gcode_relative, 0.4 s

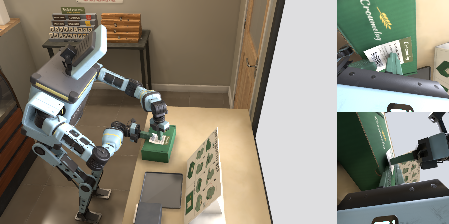R 535 -36 95, 99 -1 -14, 14 0 99, 12. L 593 -36 93, 3 -11 -99, 87 -48 8, 0. Base. Camera 895 -1256 1259, -16 77 -61, 98 18 -2

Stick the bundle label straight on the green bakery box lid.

T1 G91 G1 X-6.2 Y0.3 Z1.9 A0.1 B-0.2 C-0.1 S13.1
T2 G91 G1 X-0.4 Y0.1 Z-1.0
